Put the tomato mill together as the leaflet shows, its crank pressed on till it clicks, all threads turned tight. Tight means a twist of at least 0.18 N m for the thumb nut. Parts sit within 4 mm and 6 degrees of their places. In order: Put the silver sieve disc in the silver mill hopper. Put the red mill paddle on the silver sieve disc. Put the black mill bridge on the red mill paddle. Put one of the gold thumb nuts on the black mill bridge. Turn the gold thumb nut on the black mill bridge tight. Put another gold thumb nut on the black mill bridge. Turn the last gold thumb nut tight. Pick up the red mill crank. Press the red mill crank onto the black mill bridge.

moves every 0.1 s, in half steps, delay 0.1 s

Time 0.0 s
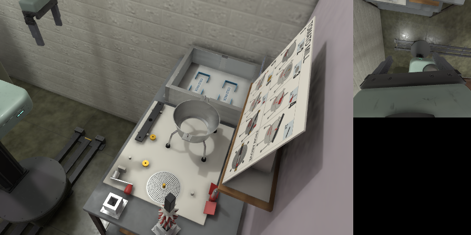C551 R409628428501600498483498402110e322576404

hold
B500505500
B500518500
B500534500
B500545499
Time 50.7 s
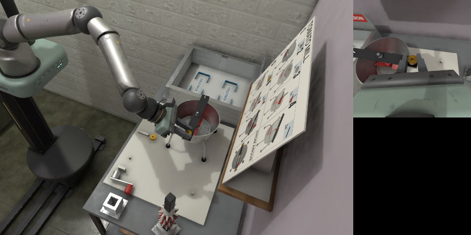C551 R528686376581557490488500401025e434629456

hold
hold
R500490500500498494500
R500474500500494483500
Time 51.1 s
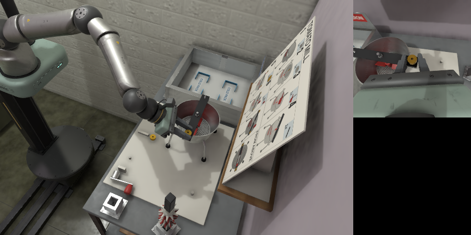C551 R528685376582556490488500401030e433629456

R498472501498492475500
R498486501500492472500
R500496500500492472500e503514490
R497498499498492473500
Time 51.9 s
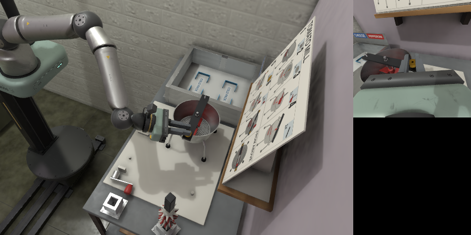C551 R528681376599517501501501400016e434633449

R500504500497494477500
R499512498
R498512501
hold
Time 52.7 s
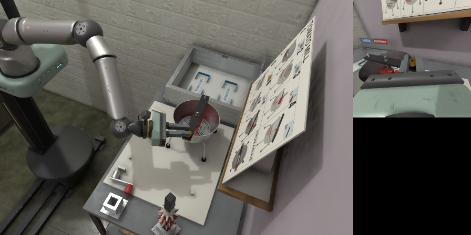C551 R527682376600506503503500400016e434637447

R541512501473498502500
R549514504479498502500
R552516507495500504500
R555520502515502505500
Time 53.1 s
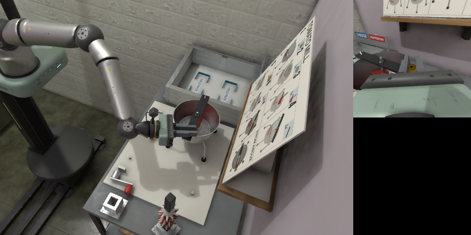C551 R535682376600506504504487401016e435641446

R546518501529502503500
R512514502534502504500
R477510503533502502500
R456508503522502500500
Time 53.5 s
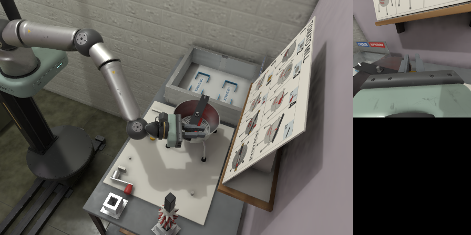C551 R539683376600507504503511401016e434642442

R449508503505502502500
R450508503486500502500
R456508503472498500500
R490510502468498500500
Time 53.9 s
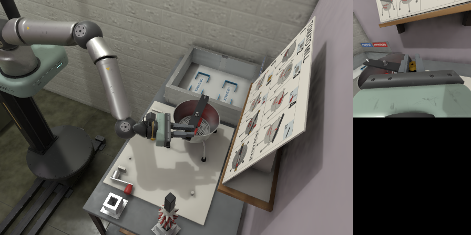C551 R529682376600506503503502400016e434637446

R527512502468498502500
R546514503480498504500
R554516506495498504500
R553518502514502503500
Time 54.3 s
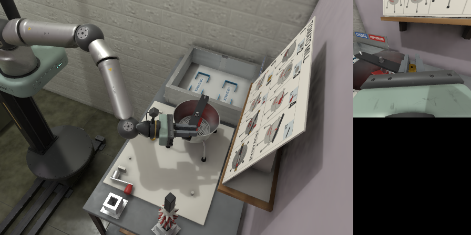C551 R535682377600506504504487401016e435641446

R544518502529502503500
R514514503536502503500
R477510503533502502500
R456508503520502501500
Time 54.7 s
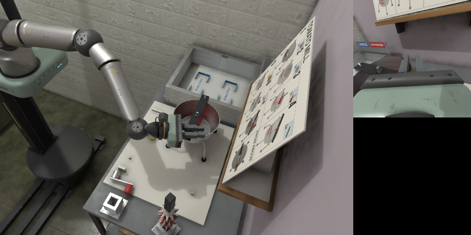C551 R539683376600507504503511401017e434641442

R451508502
R450508503487500501500
R456508503470498501500
R490510502466498501500
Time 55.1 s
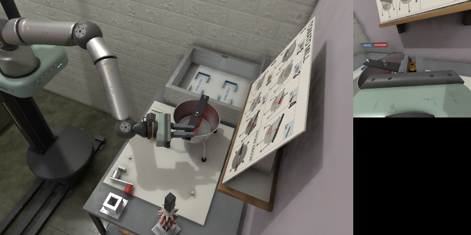C551 R529682376600506503503502400016e434637446

R527512502468498502500
R544514502480498504500
R552516505495500504500
R552518501514502503500
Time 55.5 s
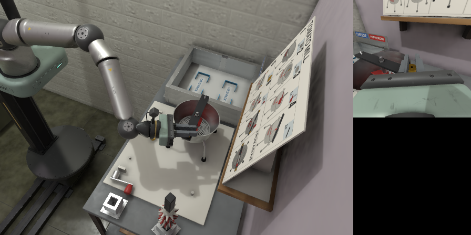C551 R535682376600506504505487401016e435641446

R546518501529502501500
R512514502535502501500
R475510503533502502500
R458508502520502503500
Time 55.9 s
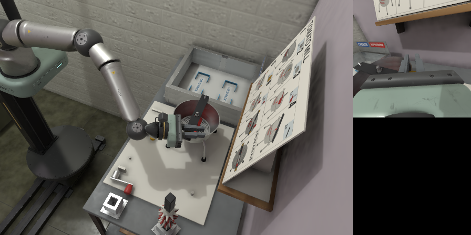C551 R540683376600506504503508400016e434643442

R450510503
R450508503487500501500
R456508503470498501500
R490510502466498501500
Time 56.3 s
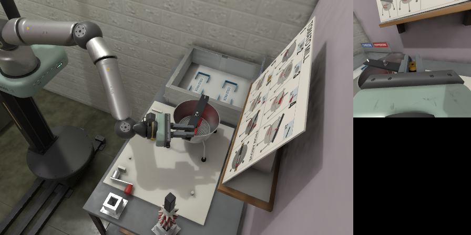C551 R530682376600506503503505400016e434638445

R526512500468498502500
R546514501480498504500
R553516504495500504500
R555518502514502503500
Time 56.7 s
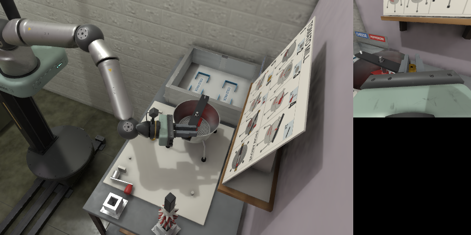C551 R536682376600506503504487401016e435642445

R546518503529502503500
R512516502536502503500
R475510502533502502500
R455508501520502503500
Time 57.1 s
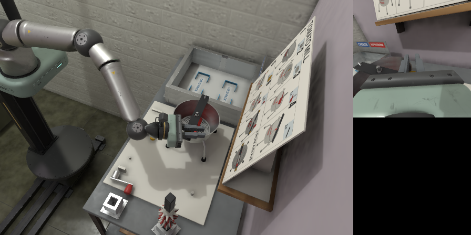C551 R540683376600506504503508400017e434643442

R447508502505502502500
R450508503487500501500
R456508503472498500500
R490510502466498501500
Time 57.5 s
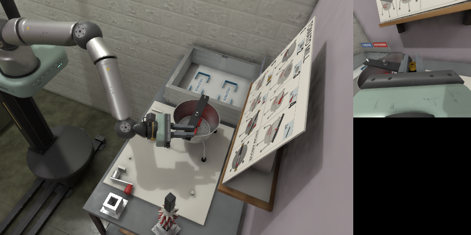C551 R530683376600506503503505400016e434638445

R527512502468498502500
R546514503480498504500
R552516505495500504500
R552518501514502503500
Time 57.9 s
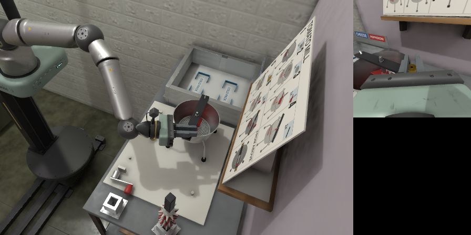C551 R536683376600506503504487401016e435642445

R546518503529502503500
R512516502536502503500
R477510503533502502500
R455508501520502501500
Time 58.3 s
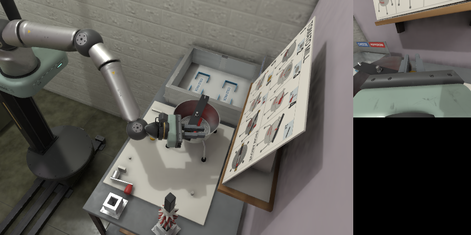C551 R540683376600506504503508400017e434643442

R447508502
R450508503487500501500
R454508503475498502500e506496526
R468508502482498503500
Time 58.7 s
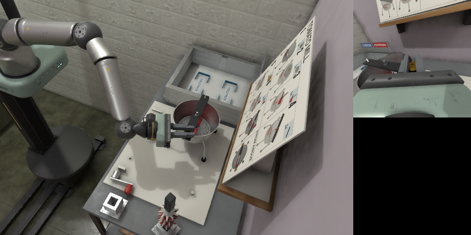C551 R529683376600506503503503400016e434638446

hold
R497508499499500503500
hold
R500508500501500502521
hold
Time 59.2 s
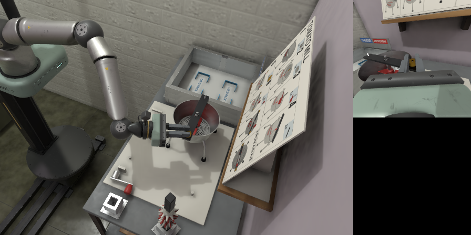C551 R527683376600506504504500400016e434638447

hold
hold
R499500498
R496508491500500504500
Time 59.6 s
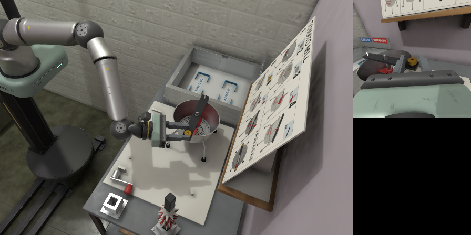C551 R527684376600506504504500400037e434638447

R498514486
R526510490
R554504495
R568502496501502502500
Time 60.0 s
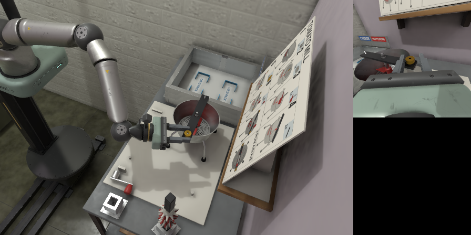C551 R531685375600508504504500400038e434642444

R559502498
R520500503
R475500508
R438498508
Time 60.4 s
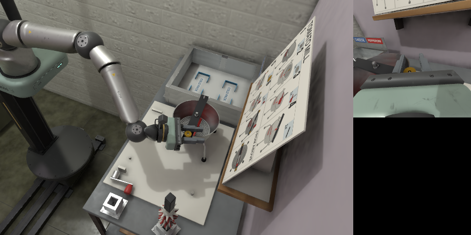C551 R539686375600509503503501400037e434643443

R423500501
R449500492
R489500489
R527502493
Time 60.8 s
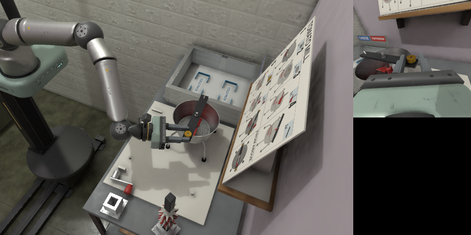C551 R527686374600509503503500400037e434639445

R556500499
R567500501
R560502499
R519500505
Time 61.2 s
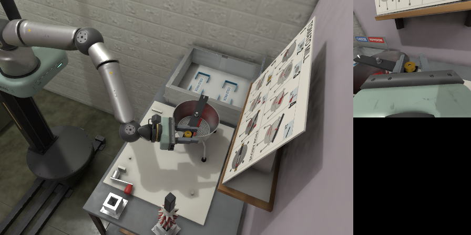C551 R537686374600509504504500400037e434643442

R480500508499500503500
R465498510498494512500
R466502507500488522500
R467502503500486526500
